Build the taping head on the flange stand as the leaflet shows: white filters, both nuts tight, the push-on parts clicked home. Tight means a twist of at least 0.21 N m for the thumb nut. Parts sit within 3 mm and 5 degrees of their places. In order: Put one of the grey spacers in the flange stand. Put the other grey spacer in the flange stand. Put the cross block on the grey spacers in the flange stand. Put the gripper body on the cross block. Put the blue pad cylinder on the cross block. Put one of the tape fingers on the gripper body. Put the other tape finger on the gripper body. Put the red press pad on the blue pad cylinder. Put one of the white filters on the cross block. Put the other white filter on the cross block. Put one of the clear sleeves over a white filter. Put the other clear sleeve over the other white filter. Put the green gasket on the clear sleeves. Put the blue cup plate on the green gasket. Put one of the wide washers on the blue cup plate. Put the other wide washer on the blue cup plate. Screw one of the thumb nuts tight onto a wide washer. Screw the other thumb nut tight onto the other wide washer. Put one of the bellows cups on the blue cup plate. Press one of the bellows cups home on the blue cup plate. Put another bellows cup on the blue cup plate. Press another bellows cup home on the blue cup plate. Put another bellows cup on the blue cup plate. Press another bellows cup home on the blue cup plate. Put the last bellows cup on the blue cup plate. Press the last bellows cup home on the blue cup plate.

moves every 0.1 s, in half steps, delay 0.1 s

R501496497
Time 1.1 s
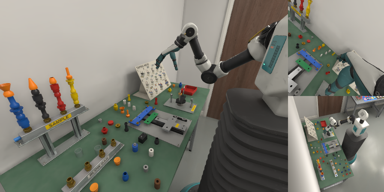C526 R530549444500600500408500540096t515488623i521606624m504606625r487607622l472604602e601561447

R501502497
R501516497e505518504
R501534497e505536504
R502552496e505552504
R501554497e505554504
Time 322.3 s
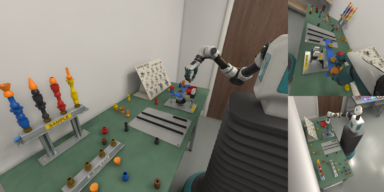C526 R583583484499600499408499460016t515532624i524562625m507563625r490542556l478542551e669578478

R498510496
R499508497
R499508497
R499506497
R499502497
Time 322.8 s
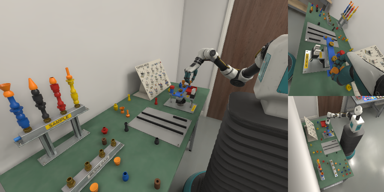C526 R583587484499600499408499460016t515532624i524562625m507563625r490542556l478542551e669580477

Rt501510498m499495499r499501500
hold
hold
R499498497t501506498i499497499m500497499
R499500497t500500499i500499500m501500500r501500500
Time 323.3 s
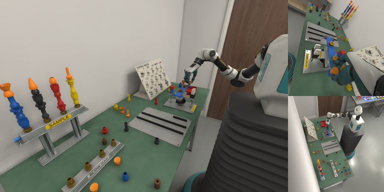C526 R583587484499600499408499460018t515530625i524563625m506564626r490543556l478542551e669580476

R499502497t500498500i500502500m501502500
R499498497t500497500i500504500m500504500
R499476497t500494500i500507500m500506499r500499502l500499501
R495454497m500505500r499500504l501498505
R471460490t500497500i500503500m500503500r499499504l500499504
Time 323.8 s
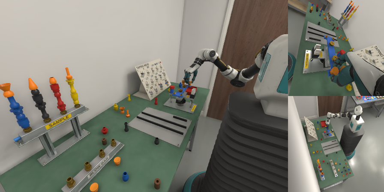C526 R583585484499600499408499460029t515525624i524569625m507569625r491542557l478541551e668578478

R451484481501500498500r500498507l501498504
R456504481l500499504
R478514490r500499504l501499504
R498518496r500500502
R504520498
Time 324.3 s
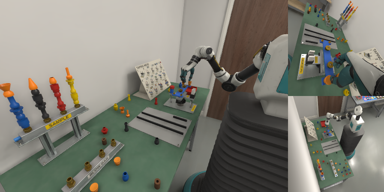C526 R575583481500600500408500461032t515524624i524570625m507571625r490540565l479539558e652586470

R504524498l500500501
R501528498
Rt502496501
Rt502495502
Rt503494502
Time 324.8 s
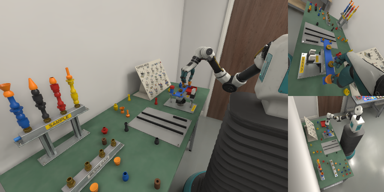C526 R576584481500600501408501460029t513527623i524570625m507571625r490540566l479539560e652587469

hold
Rt503493503
R498518499t503493503
R498502499t504492503
R498488499
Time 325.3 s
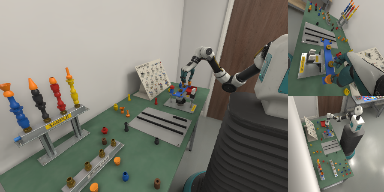C526 R576584481501600501408501460030t514526624i524570625m507571625r490540566l479539560e651587470

R499474497t504491502
R500468496t501498500
Rt498503499
R499492495t498505498
hold
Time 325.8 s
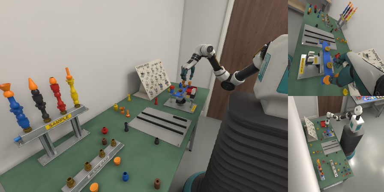C526 R576580481500600500408500461034t516522625i524570625m507571625r490540566l479539560e651585472

Rt499502499
hold
B501504501
B502510504
B503518507
B503525510
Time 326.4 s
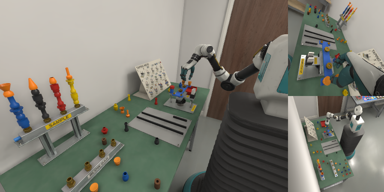C526 R574580479500600499408499460032t515524624i524570625m507571625r490540566l479539560e647585469

B504532512
B506539514
B507546517
B507551519
B508556521
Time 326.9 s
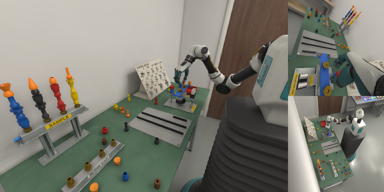C526 R555580460500600499411500455032t515524624i524570625m507571625r490540566l479539560e628585452

B509561523
B509565525
B509568525
B510571526
B510572527
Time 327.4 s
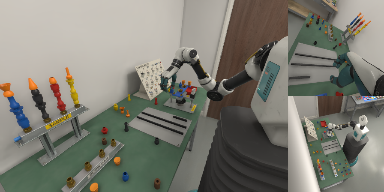C526 R527580425500600500415500448032t515524624i524570625m507571625r490540566l479539560e600585424

B510574528
B510574528
B509573527
B509571527
B509569526
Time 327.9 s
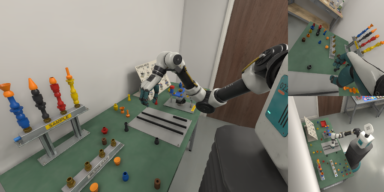C526 R498580383500600500421500439032t515524624i524570625m507571625r490540566l479539560e572585390

B509566525
B509562523
B508558522
B507553520
B507547518
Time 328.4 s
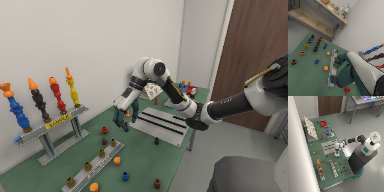C526 R477580344500600500426500432032t515524624i524570625m507571625r490540566l479539560e551584358

B506541515
B505535513
B504528510
B503520508
B502513505
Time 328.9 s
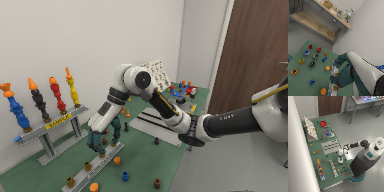C526 R467580321500600500430500429032t515524624i524570625m507571625r490540566l479539560e541584341

hold
hold
hold
hold
hold
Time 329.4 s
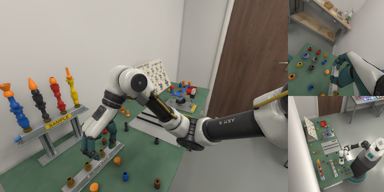C526 R466580319500600499430500428032t515524624i524570625m507571625r490540566l479539560e540584340

hold
hold
hold
hold
R486524495500512500500
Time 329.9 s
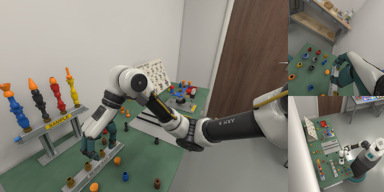C526 R466580319500600500430500428032t515524624i524570625m507571625r490540566l479539560e539585339

R473550491500526500500
R463570488500536500500
R459574489501538502500
R460576490503538500500
R463576491502536499500
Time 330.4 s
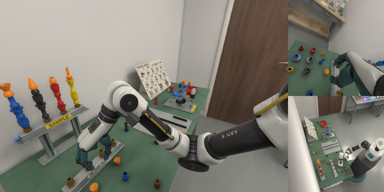C526 R458594317500600499415499447032t515524624i524570625m507571625r490540566l479539560e538596319

R466570491503534500500
R470560493501530502500
R482536493501520502500
hold
hold
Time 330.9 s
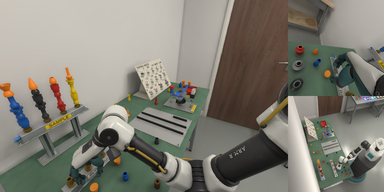C526 R451608316500600499405500469032t515524624i524570625m507571625r490540566l479539560e538600305

hold
hold
hold
R503520498t500496500i500504500m500504500
R506544498
R508556497
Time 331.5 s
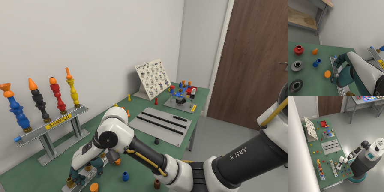C526 R451611316500600499405500469036t515522624i524572625m507573625r490540566l479539560e540601305

R506548498
R503540498
R502530499
R500516497
hold
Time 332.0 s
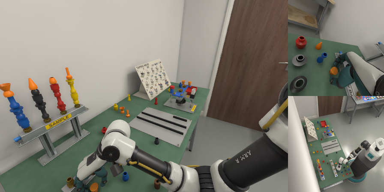C526 R452622316500600499405500469040t515520624i524574625m507575625r490540566l479539560e544603303

hold
hold
hold
R502496499
hold
R502496499
R502496499
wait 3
Rt500512500i500488500m500488500
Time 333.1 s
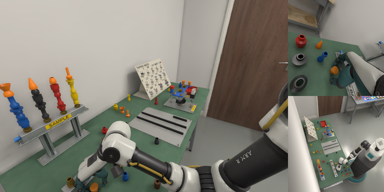C526 R452622316500600499405499469040t515520624i524574625m507575625r490540566l479539560e545603303

hold
Rt500512500i499487500m500487500
Rt500500501i499494500m500494500
Rt500502499i499498499m499498499
Rt501508497i499498498m499498497r500500498l500501498
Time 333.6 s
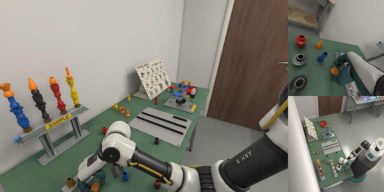C526 R452622316500600499405499469021t515527625i524562626m507562626r490540566l479539560e544603303

Rt501514495i499497498m500497497r500500497l501500497
Rt501512497l501500497
R501478502i499494499m500495499r500500497l501501497
R502446509500502500500t500509498r500500497l501500498
R503426533500506500500t500508498r500500497l500500498
